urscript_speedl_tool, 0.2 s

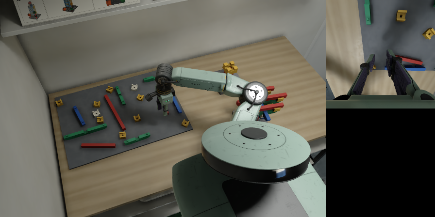R 16 1114 790, 0 100 0, -36 0 93, 30. Base. Camera 1250, 1 81 58, 100 -1 0

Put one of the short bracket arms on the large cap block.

speedl(in_tool([0.216, -0.068, 0.057, 0.03, -0.02, -0.04]), a=5)
rq_move(191)
set_base([0.000, 0.000, 0.00])
